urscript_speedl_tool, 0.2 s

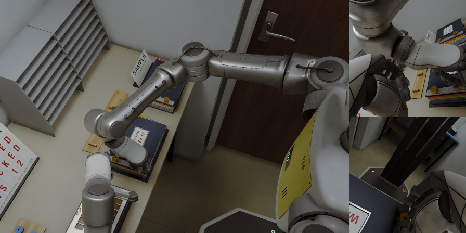R -46 1061 534, 0 100 0, 92 0 -40, 13, tips 16 36 134, 26 66 135, 6 65 134, -11 44 69. L -136 968 458, -5 96 26, 20 27 -94, 0, tips 25 -69 94, 24 -58 110, 6 -43 69, -11 -41 63. Base. Camera 1128, 6 82 57, 100 -8 0

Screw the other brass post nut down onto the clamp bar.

speedl(in_tool([0.000, 0.000, 0.000, 0.00, 0.01, 0.95]), a=5) # right
rq_move(255) # right
set_thumb([0.002, 0.031, -0.019]) # right
set_index([-0.002, -0.016, -0.009]) # right
set_middle([0.002, -0.015, -0.006]) # right
set_ring([0.000, 0.000, -0.009]) # right
speedl(in_tool([0.000, 0.000, 0.000, 0.00, 0.00, 0.00]), a=5) # left
rq_move(255) # left
set_thumb([-0.003, -0.001, -0.012]) # left
set_index([0.000, 0.000, 0.000]) # left
set_middle([0.000, 0.000, 0.000]) # left
set_ring([0.000, 0.000, 0.000]) # left
set_base([0.000, 0.000, 0.00])
